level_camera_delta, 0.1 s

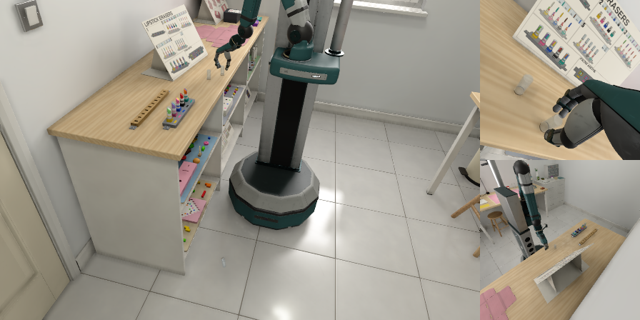R -48 678 1656, 0 100 0, -85 0 52, 32, tips 15 23 125, 24 71 125, 7 70 125. Base. Camera 1526, 4 62 79, 100 -6 0

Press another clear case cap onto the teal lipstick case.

R500501500500500500500t500500500i500500500m499500500 B500500500
